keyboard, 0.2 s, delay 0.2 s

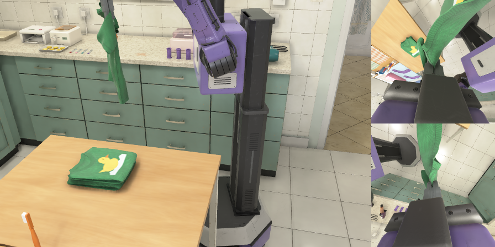R -328 245 1435, 3 99 -10, -96 0 -28, 3. L -277 265 1260, 13 97 -21, 85 0 52, 7. Base. Camera 1504, -1 49 87, 100 2 0

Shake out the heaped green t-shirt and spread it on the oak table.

R> s1 x2 L> r1 s1 x7 B 5 0 0.6
